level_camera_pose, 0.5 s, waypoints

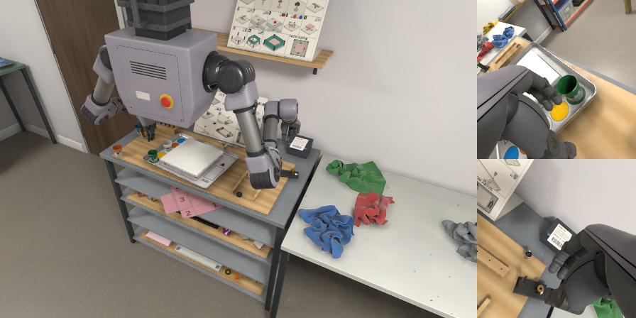R 231 767 1146, -4 100 -8, 39 9 92, 21, tips 15 29 124, 22 65 125, 5 65 125, -11 40 66, -27 38 59. L -481 907 1360, -4 100 0, -71 -3 70, 57, tips 15 -11 125, 24 -82 126, 5 -83 126, -11 -40 66, -27 -38 59. Base. Camera 1019, 1 61 79, 100 -2 0
R558692536496600492539509592021t500500500i500500500m500500500r500500500l500500500 L380727590496600500429497570057t500500500i500500500m500500500r500500500l500500500 B500500500

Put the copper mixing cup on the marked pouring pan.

Ri500501500 L351723589499600500441499581057i500501500m500501500
